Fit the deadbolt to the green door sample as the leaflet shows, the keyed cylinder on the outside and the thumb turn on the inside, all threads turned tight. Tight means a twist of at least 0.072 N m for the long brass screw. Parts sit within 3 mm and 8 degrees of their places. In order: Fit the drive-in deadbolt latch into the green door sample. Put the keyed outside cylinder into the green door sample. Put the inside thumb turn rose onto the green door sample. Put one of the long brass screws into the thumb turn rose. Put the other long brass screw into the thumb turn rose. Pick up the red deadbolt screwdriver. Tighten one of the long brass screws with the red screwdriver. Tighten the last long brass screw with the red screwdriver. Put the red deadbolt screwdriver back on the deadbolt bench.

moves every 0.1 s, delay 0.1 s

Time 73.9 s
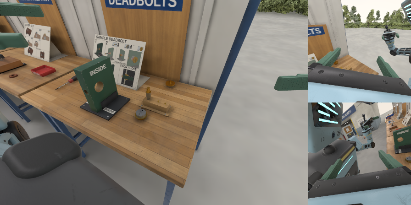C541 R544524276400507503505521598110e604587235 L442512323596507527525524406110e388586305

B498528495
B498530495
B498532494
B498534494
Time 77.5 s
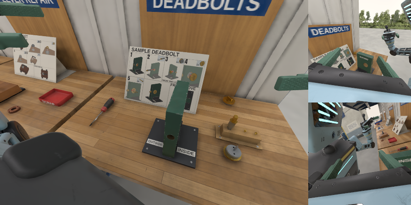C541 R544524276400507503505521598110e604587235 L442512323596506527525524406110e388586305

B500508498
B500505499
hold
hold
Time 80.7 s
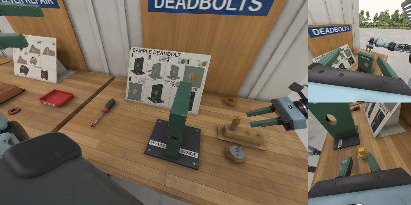C541 R590593333423559524530500595043e599567250 L442512323596507527525524406110e387586306

hold
R496502505
R491504510499501499500
R485508511
R484512508
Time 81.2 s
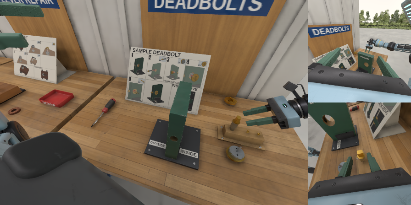C541 R586595336423560525531500595043e596566252 L442512323596507527525524406110e387586306

R485512505
R489508504
R494505502
hold
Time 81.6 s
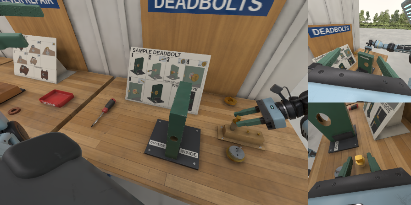C541 R581599338423560524531500595043e594569253 L442512323596507527525524406110e387586306

R500500500
R500500500500500500460
R500500500500500500460
R500500500500500500461
hold
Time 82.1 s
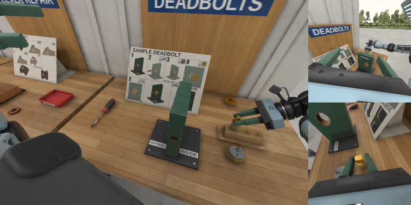C541 R581599338423560524531500595028e594569253 L442512323596507527525524406110e387586306

hold
hold
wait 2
R501496499
R501488499
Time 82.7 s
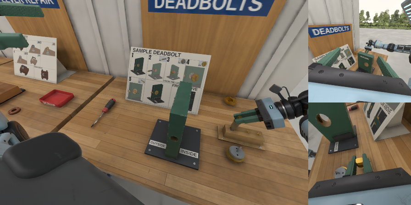C541 R581598338423559525531500595018e595569252 L442512323596507527525524406110e387586306

R502479500500500500500
R501475500
R501474500
R498473500502499500500
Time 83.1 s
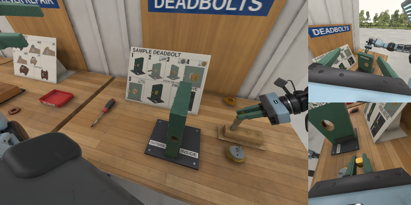C541 R581589338423559525531500595018e596565253 L442512323596507527525524406110e387586306

R487476496509494499500
R475484491515489499500e504523490
R464499485518486499500
R457511479519486500500
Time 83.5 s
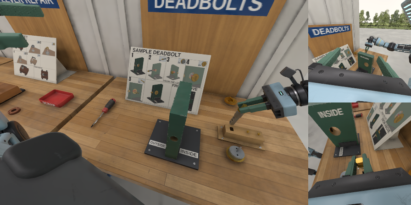C541 R576581336422558525523488597018e597569250 L442512323596507527525524406110e387586306

R455517475518490501500
R457518472517495501500
R459516469515500502500
R461513468513504502500e494547459
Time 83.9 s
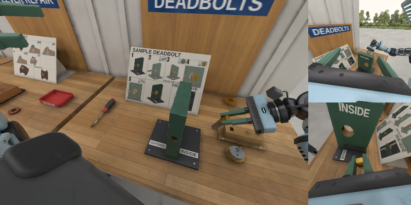C541 R557588326419551528508462592018e597590239 L442512323596507527525524406110e387586306

R462512466513507502500
R463509466512508502500
R466507468511508501500
R471506473509506501500
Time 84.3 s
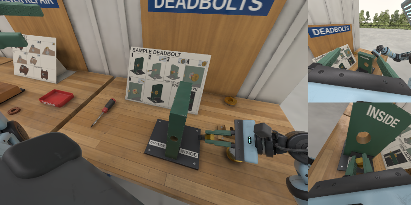C541 R538593309422541547519444580018e593611216 L441512323596506527525524406110e387586306

R478505480506503501500
R485504487504501500500
R491502494
hold
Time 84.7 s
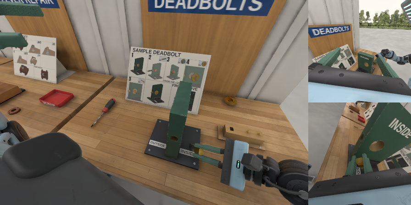C541 R530595302424537554523437574018e591615209 L441512323596506527525524406110e387586306

hold
hold
B497499500
B486494500
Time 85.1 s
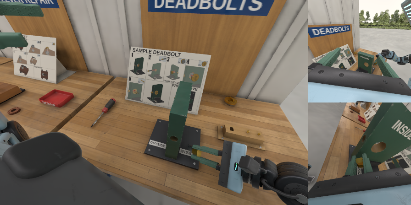C541 R529595301424537554523437574018e590616208 L441512323596507527525524406110e387586305

B471489500
B460486500
B459485500
B467487500
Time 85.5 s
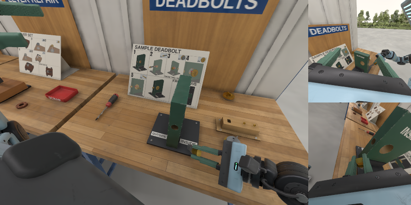C541 R529595302424536554523437574018e591616212 L442512323596506527525524406110e387586309

B482493500
hold
hold
hold
